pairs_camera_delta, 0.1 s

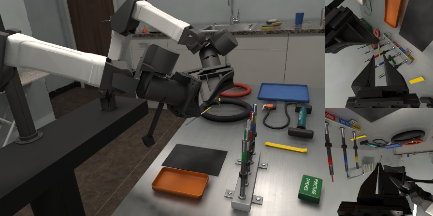R 91 17 705, 78 14 62, -51 -45 74, 2. L 120 -21 737, 9 78 -62, 18 60 78, 21. Camera 449, -8 -92 -39

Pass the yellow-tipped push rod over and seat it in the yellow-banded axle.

R: rotation rx=-0.1 ry=+0.0 rz=+0.1 grip=-2 | L: position x=+4 y=+13 z=-11 rotation rx=+0.4 ry=+0.4 rz=-0.8 grip=-5
